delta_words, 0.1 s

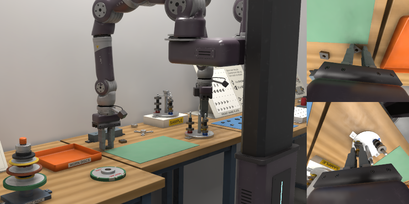R 218 358 1734, 0 100 0, 9 0 -100, 13. L -175 430 1494, -1 100 0, -79 -1 -61, 26. Base. Camera 446, 0 17 98, 100 0 0

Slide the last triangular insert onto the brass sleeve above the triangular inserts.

R down 17 away 1 tipaway 0 close 13 L away 1 tipaway 0 close 10 B500500500
